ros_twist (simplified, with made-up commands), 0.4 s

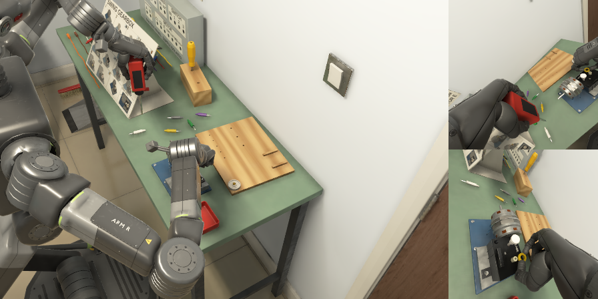R 417 -139 81, 0 0 -100, 71 70 0, 6, tips 18 31 107, 18 61 108, 6 44 65, -10 42 58, -22 41 52. L 365 113 286, 0 0 -100, -98 17 0, 35, tips 5 -20 123, 21 -69 125, 5 -71 126, -13 -71 122, -27 -67 109. Base. Camera 77 -841 992, 37 59 -72, 86 -51 3

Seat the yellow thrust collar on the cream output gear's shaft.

right_twist: {linear: {x: -0.008, y: -0.012, z: 0.011}, angular: {x: -0.01, y: -0.01, z: -0.39}}
right_gripper: {position: 0.000}
right_thumb: {thumb_x: 0.000, thumb_y: 0.000, thumb_z: 0.000}
right_index: {index_x: 0.000, index_y: 0.000, index_z: 0.000}
right_middle: {middle_x: 0.000, middle_y: 0.000, middle_z: 0.000}
right_ring: {ring_x: 0.000, ring_y: 0.000, ring_z: 0.000}
right_little: {little_x: 0.000, little_y: 0.000, little_z: 0.000}
left_twist: {linear: {x: 0.000, y: 0.000, z: 0.000}, angular: {x: 0.00, y: 0.00, z: 0.00}}
left_gripper: {position: 0.020}
left_thumb: {thumb_x: 0.000, thumb_y: 0.000, thumb_z: 0.000}
left_index: {index_x: 0.000, index_y: 0.000, index_z: 0.000}
left_middle: {middle_x: 0.000, middle_y: 0.000, middle_z: 0.000}
left_ring: {ring_x: 0.000, ring_y: 0.000, ring_z: 0.000}
left_little: {little_x: 0.000, little_y: 0.000, little_z: 0.000}
cmd_vel: {linear: {x: 0.000, y: 0.000}, angular: {z: 0.000}}
